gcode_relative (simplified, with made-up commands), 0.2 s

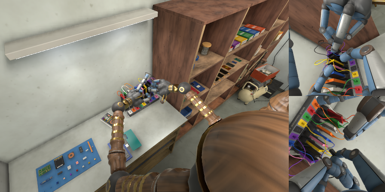R 740 -106 272, 83 35 -43, 50 -15 85, 0, tips 0 33 117, 10 -1 176, 0 -8 151, -10 0 177. L 730 -45 270, 27 -91 -31, -96 -28 -2, 30, tips 0 25 163, 146 0 157, 0 -25 162, -144 0 159. Base. Camera 138 368 1020, 55 -38 -74, -59 -81 -3

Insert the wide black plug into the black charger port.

T1 G91 G1 X0.9 Y1.6 Z-14.7 A-1.8 B0.0 C-1.5 S0.0
T2 G91 G1 X-2.6 Y43.6 Z-0.6 A1.1 B0.5 C3.0 S29.2
T2 M100 (ring) -0.7 0.0 -1.4
